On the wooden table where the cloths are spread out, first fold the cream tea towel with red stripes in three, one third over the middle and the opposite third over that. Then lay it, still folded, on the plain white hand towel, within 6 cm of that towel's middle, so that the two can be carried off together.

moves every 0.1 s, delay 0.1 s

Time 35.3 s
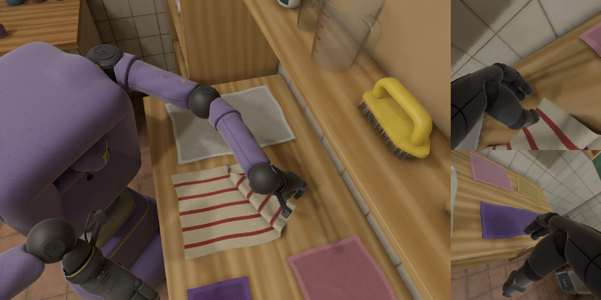C553 R452663283500600500587500451083t517489604i526592607m507592607e373623246 L543690352501600501420502440028t517482606i526438607m507438607e482645402

L499521500
L499519501
L499516501
L499512501
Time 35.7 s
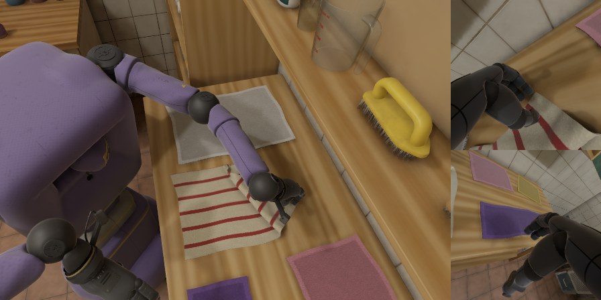C553 R452663283500600500587500451083t517489604i526592607m507592607e373623246 L543700352501600500421501439028t517482606i526438607m507438607e481650401

L499506501
L499503502
L498502502
L498504502
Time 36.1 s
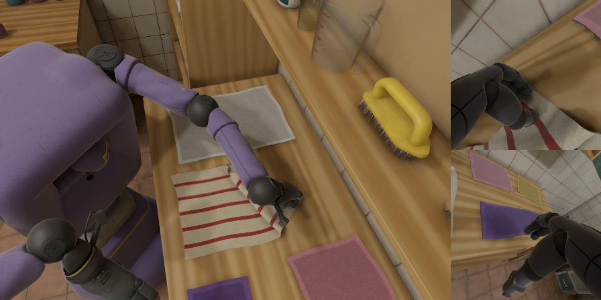C553 R452663283500600500587500451083t517489604i526592607m507592607e373623246 L543703352501600500421501439028t517482606i526438607m507438607e480652400

L499504502500500501500
hold
hold
Lt500498500i500501500m500501500
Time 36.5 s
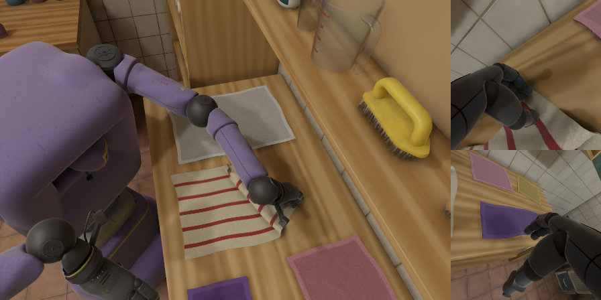C553 R452663283500600500587500451083t517489604i526592607m507592607e373623246 L543703352501600500421501439028t517482606i526438606m507438606e480652400

Lt500494500i500505500m500505500
L498503501
Li500505500m500505500
Lt501494500i500505500m500505500
Li500505500m500505500
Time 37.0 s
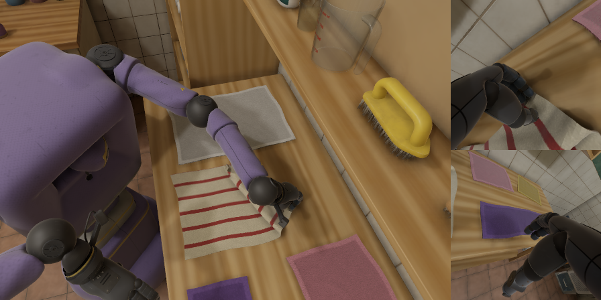C553 R452663283500600500587500451083t517489604i526592607m507592607e373624246 L543703351501600500421500439020t516479606i526443606m507443606e480652400

Lt501494500i500505500m500505500
Lt501493499i500505500m500505500
Lt501492499i500505500m500505500
Lt501492499i500505500m500505500
